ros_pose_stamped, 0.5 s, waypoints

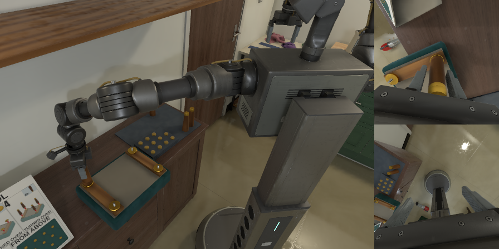R 380 -70 581, 0 0 -100, 0 -100 0, 110. L 29 800 175, 0 0 -100, 99 15 0, 43. Base. Camera -652 525 970, 76 -14 -64, -14 -99 6
right_pose: {position: {x: 0.3804, y: -0.0695, z: 0.5811}, orientation: {x: 1.000, y: 0.000, z: 0.000, w: 0.000}}
right_gripper: {position: 0.1100}
left_pose: {position: {x: 0.0285, y: 0.8000, z: 0.1748}, orientation: {x: -0.653, y: -0.757, z: 0.000, w: 0.001}}
left_gripper: {position: 0.0434}
base: {forward: 0.0000, left: 0.0000, turn_left: 0.000}

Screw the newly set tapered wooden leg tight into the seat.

right_pose: {position: {x: 0.3805, y: -0.0696, z: 0.5811}, orientation: {x: 1.000, y: 0.000, z: -0.001, w: 0.000}}
left_pose: {position: {x: 0.0297, y: 0.7996, z: 0.1749}, orientation: {x: -0.654, y: -0.756, z: 0.001, w: 0.001}}
left_gripper: {position: 0.0000}
base: {forward: 0.0001, left: 0.0000, turn_left: 0.000}
